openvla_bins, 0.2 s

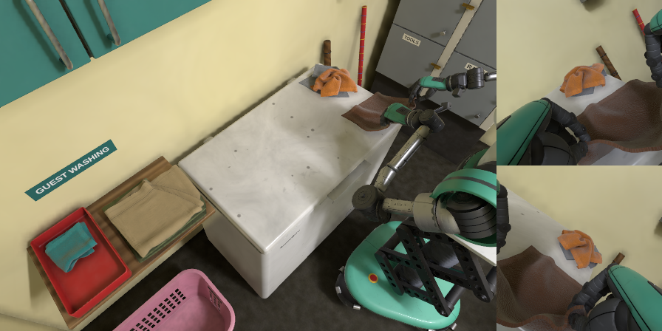R 679 -270 1305, -24 51 82, -74 -65 19, 0, tips 14 41 123, 22 53 126, 4 55 125, -12 48 121, -28 50 109. L 558 -176 1245, 3 30 95, 53 80 -27, 0, tips 17 -49 121, 24 -57 126, 4 -48 125, -13 -47 122, -28 -49 110. Base. Camera 1906, -4 -56 -83

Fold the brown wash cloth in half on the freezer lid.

122 119 115 127 132 128 0 128 128 128 128 128 128 128 128 128 128 128 128 128 128 128 116 122 113 124 129 124 0 128 128 128 128 128 128 128 128 128 128 128 128 128 128 128 128 128 128
